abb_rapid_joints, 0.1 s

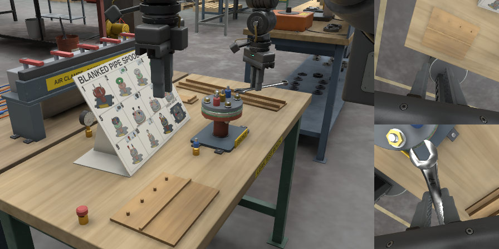R joints 100 35 -117 122 -68 -4 -60, 436 -242 150, 1 0 -100, 81 -58 1, 17. L joints 132 47 -123 126 -74 21 -7, 425 329 318, 0 0 -100, 16 -99 0, 24. Torso joints 814. Base. Camera 71 857 541, 45 -79 -42, -87 -50 0
T_ROB_R: MoveAbsJ [100.4,34.9,-116.6,122.2,-68.2,-3.9,-59.7], vmax, fine, tool0;
T_ROB_R: g_MoveTo 17.4;
T_ROB_L: MoveAbsJ [131.5,47.4,-123.0,126.5,-73.6,21.3,-7.0], vmax, fine, tool0;
T_ROB_L: g_MoveTo 24.3;
Set_torso [813.8];
Set_base [0.0,0.0,0.0];

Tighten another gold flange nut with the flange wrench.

T_ROB_R: MoveAbsJ [100.1,33.1,-116.2,129.1,-68.6,-5.8,-39.9], vmax, fine, tool0;
T_ROB_R: g_MoveTo 0.4;
T_ROB_L: MoveAbsJ [131.6,47.4,-122.9,126.4,-73.7,21.4,-7.0], vmax, fine, tool0;
Set_torso [812.9];
Set_base [0.2,0.0,0.0];
